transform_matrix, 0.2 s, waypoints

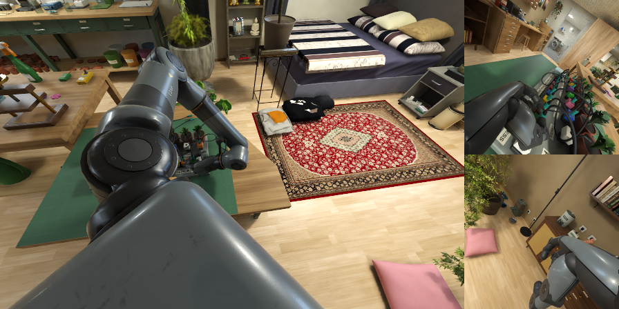R 390 -339 298, -1 0 -100, -20 -98 0, 28, tips 17 16 108, 27 77 109, 6 44 75, -13 40 67. L 262 434 68, 9 92 -39, 98 -1 21, 0, tips 18 -34 107, 25 -57 108, 6 -45 64, -14 -43 56. Base. Head 43 54. Camera 103 48 622, 42 40 -81, 68 -73 0
right matrix: 0.980 -0.201 -0.009 0.390 -0.201 -0.980 0.002 -0.339 -0.009 0.000 -1.000 0.298; gripper: 0.028; thumb: 0.017 0.016 0.108; index: 0.027 0.077 0.109; middle: 0.006 0.044 0.075; ring: -0.013 0.040 0.067
left matrix: -0.189 0.978 0.090 0.262 0.401 -0.007 0.916 0.434 0.896 0.210 -0.391 0.068; gripper: 0.000; thumb: 0.018 -0.034 0.107; index: 0.025 -0.057 0.108; middle: 0.006 -0.045 0.064; ring: -0.014 -0.043 0.056
base: 0.000 0.000 0.000
head: 0.752 0.951

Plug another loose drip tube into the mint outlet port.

right matrix: 0.976 -0.217 -0.009 0.391 -0.217 -0.976 0.001 -0.339 -0.009 0.001 -1.000 0.298; gripper: 0.027; index: 0.026 0.077 0.108
left matrix: -0.195 0.976 0.093 0.262 0.410 -0.005 0.912 0.436 0.891 0.216 -0.400 0.061; thumb: 0.021 -0.054 0.097; index: 0.024 -0.038 0.094; ring: -0.013 -0.041 0.057
